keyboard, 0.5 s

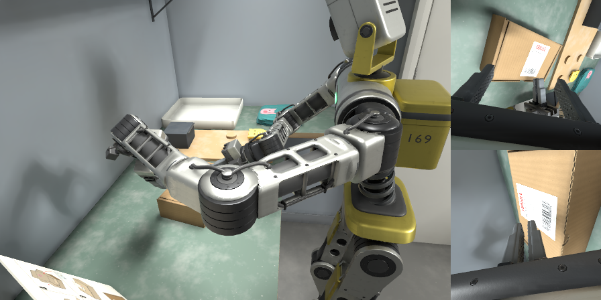R -73 525 796, -86 48 20, 47 88 -7, 8. L -188 433 677, 13 81 57, 17 -59 79, 90. Base. Camera 643, -3 50 87, 100 6 0

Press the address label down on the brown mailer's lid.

R> a66 f18 w28 k3 q10 l15 x8
